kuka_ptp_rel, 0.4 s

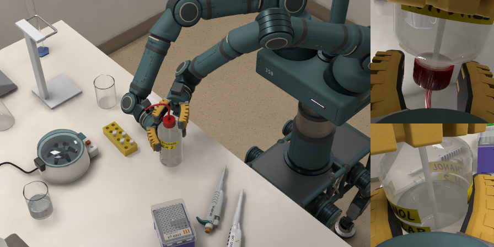R joints 19 70 7 69 63 79 41, 659 -87 997, 7 100 0, 100 -7 0, 68. L joints -32 71 6 84 62 -89 -42, 659 -88 1076, 86 50 -9, -50 86 0, 54. Torso joints 183. Camera 1452 915 2375, -45 -53 -72, -75 66 -2

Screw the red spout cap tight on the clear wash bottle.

R: PTP_REL {A1 0.00, A2 0.03, A3 -0.02, A4 -0.08, A5 -0.03, A6 0.01, A7 0.01}
R: GRIP(63.6)
L: PTP_REL {A1 0.05, A2 -0.18, A3 -0.04, A4 0.42, A5 -0.36, A6 0.28, A7 0.18}
L: GRIP(14.0)
